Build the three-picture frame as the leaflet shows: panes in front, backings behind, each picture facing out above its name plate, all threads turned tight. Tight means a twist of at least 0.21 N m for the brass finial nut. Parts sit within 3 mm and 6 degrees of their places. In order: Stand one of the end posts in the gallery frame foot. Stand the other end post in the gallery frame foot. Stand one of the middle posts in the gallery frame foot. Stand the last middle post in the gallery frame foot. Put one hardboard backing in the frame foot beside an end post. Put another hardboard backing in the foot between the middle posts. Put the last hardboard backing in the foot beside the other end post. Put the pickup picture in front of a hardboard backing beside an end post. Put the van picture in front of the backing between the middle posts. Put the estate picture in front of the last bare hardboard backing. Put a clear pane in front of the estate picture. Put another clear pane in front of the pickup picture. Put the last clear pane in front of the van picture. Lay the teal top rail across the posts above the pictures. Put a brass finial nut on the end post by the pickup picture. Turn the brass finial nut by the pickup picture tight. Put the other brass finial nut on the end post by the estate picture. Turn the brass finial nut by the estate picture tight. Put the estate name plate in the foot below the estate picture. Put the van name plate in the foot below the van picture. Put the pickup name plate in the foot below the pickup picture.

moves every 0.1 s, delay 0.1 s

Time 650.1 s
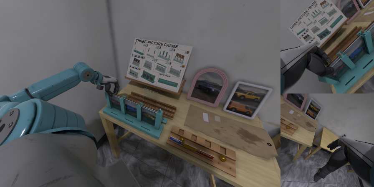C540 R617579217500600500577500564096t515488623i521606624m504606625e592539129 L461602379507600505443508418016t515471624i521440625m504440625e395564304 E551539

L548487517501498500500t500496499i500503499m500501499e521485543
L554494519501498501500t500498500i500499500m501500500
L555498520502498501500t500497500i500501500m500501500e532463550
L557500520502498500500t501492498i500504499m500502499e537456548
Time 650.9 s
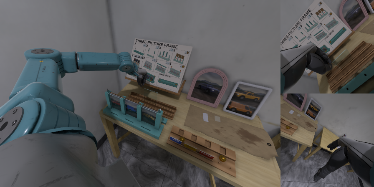C539 R617579217500600500577500564096t515488623i521606624m504606625e592539129 L505598395505600507447508416004t516462623i521444624m504441625e421540339 E551539

L536519512i500498500e540496516
L519522506t500501500e522505508
L506519502
L500511501
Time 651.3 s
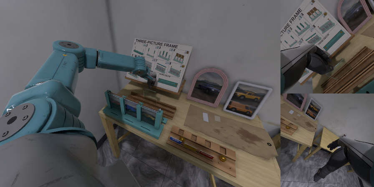C539 R617579217500600500577500564096t515488623i521606624m504606625e592539129 L517606399504600508448509415012t515467625i521440625m504439625e438537346 E551539

hold
hold
hold
L499509500
L498519500500500499500
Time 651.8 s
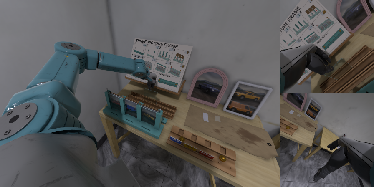C539 R617579217500600500577500564096t515488623i521606624m504606625e592539129 L517607399505600509448510415012t515467625i521440625m504439625e438538347 E551539

L498520499
L498515497
L499508497
hold
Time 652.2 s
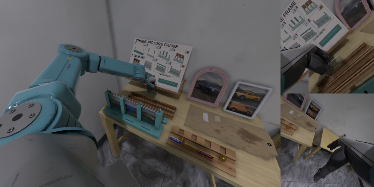C540 R617579217500600500577500564096t515488623i521606624m504606625e592539129 L516614399506599509448510415012t515467625i521440625m504439625e439540347 E551539

hold
hold
Lt502486496i500508497m500508496
hold
Lt502487496i500508497m500508496
